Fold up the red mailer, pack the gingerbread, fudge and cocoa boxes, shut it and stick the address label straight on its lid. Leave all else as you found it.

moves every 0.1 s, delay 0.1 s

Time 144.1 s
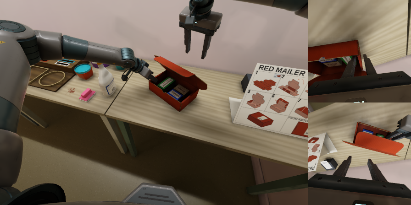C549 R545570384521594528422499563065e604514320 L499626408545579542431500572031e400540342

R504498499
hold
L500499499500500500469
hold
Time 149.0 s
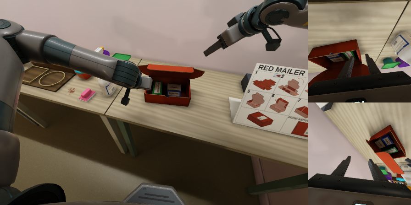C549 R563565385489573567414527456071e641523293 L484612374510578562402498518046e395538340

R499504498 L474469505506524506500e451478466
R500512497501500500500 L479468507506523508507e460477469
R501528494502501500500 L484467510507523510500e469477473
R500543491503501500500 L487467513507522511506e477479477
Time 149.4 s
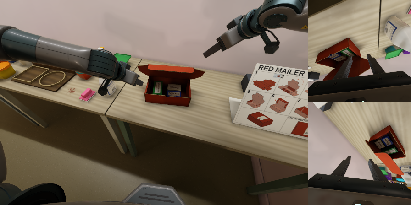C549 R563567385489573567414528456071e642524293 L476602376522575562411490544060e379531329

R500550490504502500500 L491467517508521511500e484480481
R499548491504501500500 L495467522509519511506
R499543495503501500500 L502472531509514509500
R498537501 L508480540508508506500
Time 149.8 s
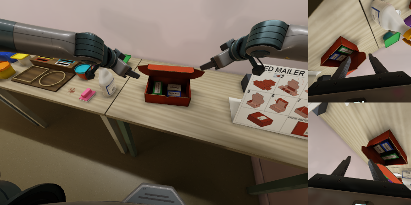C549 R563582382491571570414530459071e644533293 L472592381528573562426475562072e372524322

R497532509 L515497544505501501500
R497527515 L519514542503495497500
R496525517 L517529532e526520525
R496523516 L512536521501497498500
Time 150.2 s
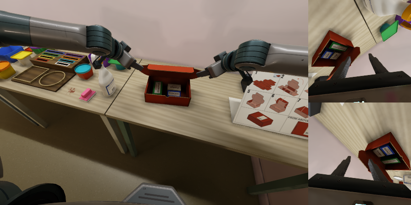C549 R562594385491570571414530460071e643539296 L477590396528570566429469563072e377524326

R497518512 L508532511
R498513507 L504522506
L503511503
R499502501
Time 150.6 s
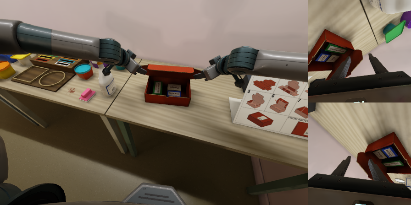C549 R562600389491570571414530460071e641543299 L480600401528569567428469562072e382530331

hold
hold
hold
R494500495492500501484 L503500494492501501482
R489501491484500502460 L507501489484501502460
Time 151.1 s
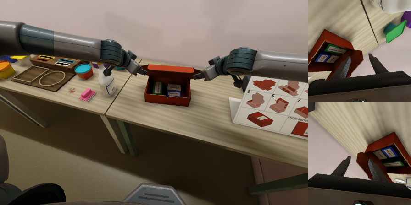C549 R561601390491570571414530460071e641544299 L480601401528569567428469562072e383531332

R483499490479500502475 L513499486478501503473
R478498490479500503483 L518498485478501503481
R479496493487499503500 L518496488486501501500
R491497497495499502500 L508498495495501500500
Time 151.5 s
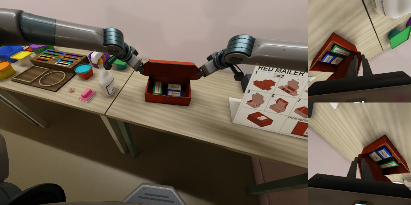C549 R558601387490582557413520456014e636539304 L482601398525582552429480567014e388524334

R498498498500499501500
R500498499502499500500
L500498498501500500500
R499499499501500500485 L500499499501500500486
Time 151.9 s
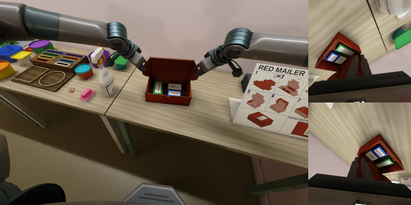C549 R556601387489584553413517454014e635538304 L484601397525584548429483568014e390523334

L500499499
hold
hold
hold
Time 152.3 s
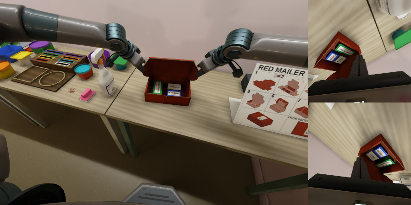C549 R557601387489584553412517455002e635538304 L484601397526583549428483568002e389524334

hold
R495497502496505501500 L505495500495495501500
R492494505492511503500e482490516 L508493502491488500500
R490493507490517504500 L511492503489482499500
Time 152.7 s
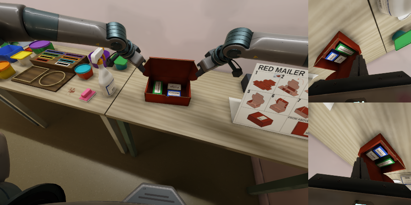C549 R556601387489585552410514458001e635538305 L484601397525585547426486566002e390524334

R489494507491520505500 L512493502490479498500
R488495505493522504500 L513495500492478498500e532490511
R488496503495523504500 L512496499493477498500
R487498502497524504500 L512497498496476498500
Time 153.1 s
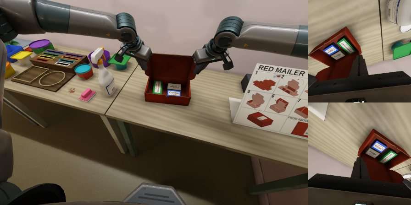C549 R553599389495589544402505480001e628535310 L487599398517589542411495546002e398521337

R487499501499524503500 L512498497497476497500
R487501499502524503500 L511499495500476497500
R488503497506522503500 L510502493504477496500
R491508492513516501500 L507506489511482496500
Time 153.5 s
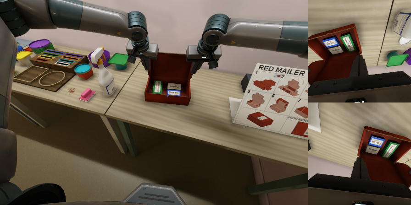C549 R549599390504590544400501508001e620533316 L491599398508590544402499520002e407518340

R494513487520509500500 L503510485517488496500
R497516484523502498500 L500514482521494497500
R499517483525498497500 L497516482523499497500
R500518485524497496500 L497518483523501498500
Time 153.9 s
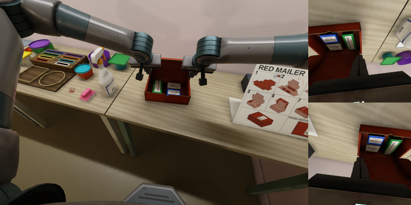C549 R547603386509578561401498517001e620537317 L492603393506578562400501507002e410519341

R500518487523497496500e504528500 L497518485522502498500
R500514490518498497500 L498514488518501499500
R500510492513499498517 L499509491512501499500
L500504495507500500500
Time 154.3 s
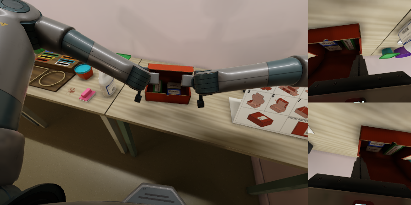C549 R548609382509561579401499513001e622545316 L491609389508561579400501510002e410528344

L500501497503500500500
hold
R499498496
R497490483
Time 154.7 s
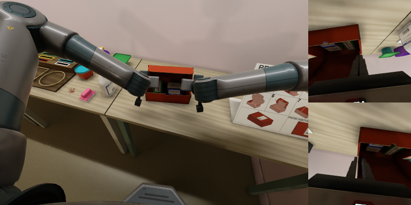C549 R548610382510558581401499513018e622548316 L491610388508558581400501510002e411531345

R497482468
R502479464
R512482469
R531488482498501502500
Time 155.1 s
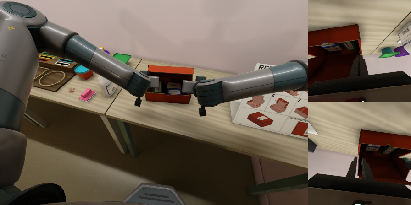C549 R548605373509558581401499513018e623546316 L491610388508558581400501510002e411531345

R545491493496503505500
R537488501492505510500
R518483504488507514503
R502478505486508517500
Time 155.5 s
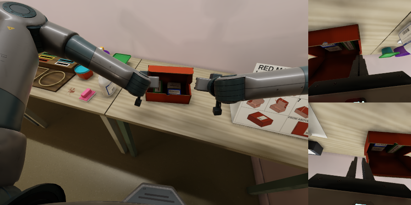C549 R559602371508563578402493516021e634543306 L491610388508558581400501510002e411531345

R496476505485509518500
R497475505485510519500
R498475504485510519503
R497474504485510518500e501483495
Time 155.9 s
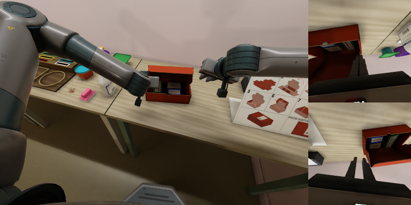C549 R559595373503574567406479527021e638537301 L491610388508559581400500510002e411531345

R495476505485511517504
R491478506486514515500
R487481506486516513505
R483483506487518510500
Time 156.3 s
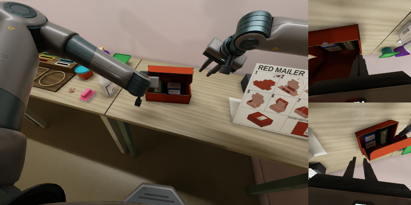C549 R557587375494585552418467546033e637532301 L491610388508558581400500510002e411531345

R481485507488519508505
R479486506488519506500
R479487506488520506505
R479486506488520506500
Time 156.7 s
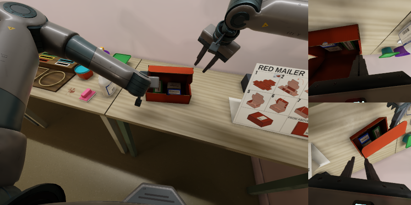C549 R552582377496592540433468567043e629528307 L491610388508558581400500510002e411531345

R480487506488519506504
R480489506487519505500
R479493505487519505503
R478497504486519503500
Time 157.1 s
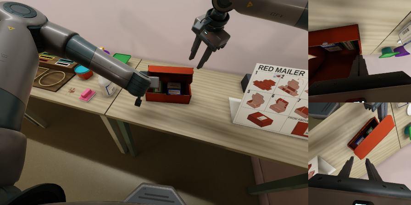C549 R545579380497596526452475584050e619524315 L491610388508558581400500510002e411531345

R477501503485518502500
R476505502484517500500
R476508501484517499503
R476509500484517499500
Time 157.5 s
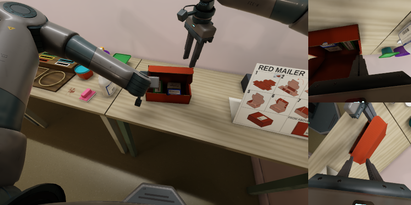C549 R538579381499600509472491595053e607523322 L491610388508559581400500510002e411531345

R476509500484517499500
R476508500484517499500
R476508501484517499503
R476508501484517499500
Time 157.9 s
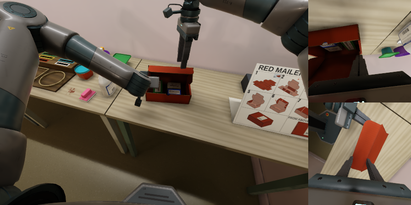C549 R531582382500600493488507599053e592525328 L491610388508559581400500510002e411531344

R477508501485516499500
R482507500488513500500
R487504499492509500500
R494501499496505500500
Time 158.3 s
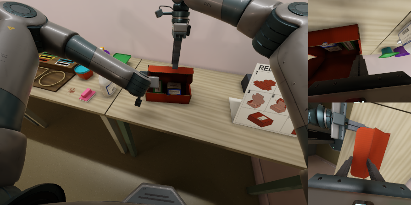C549 R523585382497596474508526596056e578529333 L491610388508559581400500510002e412531344

R497500498
hold
R500500498500500500500
hold
R501499499
